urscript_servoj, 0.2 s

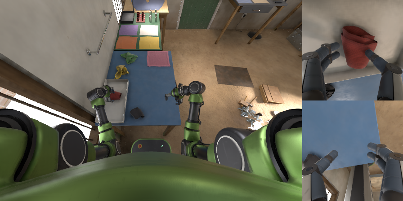R joints 6 -2 124 50 -105 119, 440 -158 891, 4 14 -99, -25 -96 -14, 66, tips 0 -42 145, 12 41 147, -12 41 146. L joints 21 -3 111 24 -64 149, 520 335 816, 17 -2 -99, 98 -14 17, 57, tips 0 37 146, 12 -37 147, -12 -37 147. Torso joints 589. Base. Head 0 63. Camera 96 0 1575, 45 0 -89, 0 -100 0
servoj([0.1076, -0.0400, 2.1632, 0.8661, -1.8274, 2.0818]) # right
rq_move(122) # right
set_thumb([0.000, -0.042, 0.145]) # right
set_index([0.012, 0.041, 0.147]) # right
set_middle([-0.012, 0.041, 0.146]) # right
servoj([0.3690, -0.0496, 1.9337, 0.4218, -1.1184, 2.6020]) # left
rq_move(140) # left
set_thumb([0.000, 0.037, 0.146]) # left
set_index([0.012, -0.037, 0.147]) # left
set_middle([-0.012, -0.037, 0.147]) # left
set_torso([0.589])
set_base([0.000, 0.000, 0.0000])
set_head([0.0007, 1.1007])

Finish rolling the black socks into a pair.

set_thumb([0.000, -0.043, 0.145]) # right
set_index([0.012, 0.040, 0.147]) # right
set_middle([-0.012, 0.040, 0.146]) # right
servoj([0.3367, 0.0286, 1.9095, 0.3395, -1.2527, 2.6786]) # left
rq_move(131) # left
set_thumb([0.000, 0.040, 0.146]) # left
set_index([0.012, -0.039, 0.147]) # left
set_middle([-0.012, -0.039, 0.147]) # left
set_base([0.000, 0.000, -0.0001])
set_head([0.0025, 1.1003])
